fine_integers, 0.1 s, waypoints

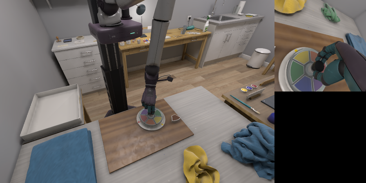R 465 28 92, 0 0 -100, 76 -64 0, 24, tips 15 27 124, 24 66 125, 6 67 125, -10 42 56, -22 41 51. Base. Camera 849 -267 638, -68 36 -64, 50 87 -3
46524,2775,9231,28469,13240,-7,2387,1473,2749,12391,2447,6592,12495,637,6681,12464,-1036,4203,5632,-2173,4140,5079,0,0,0

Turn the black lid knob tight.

46525,2778,9234,31333,1897,-17,963,1664,5367,11485,2163,5433,12088,578,5455,11977,-1057,4224,5611,-2133,4140,5070,-31,-12,-3
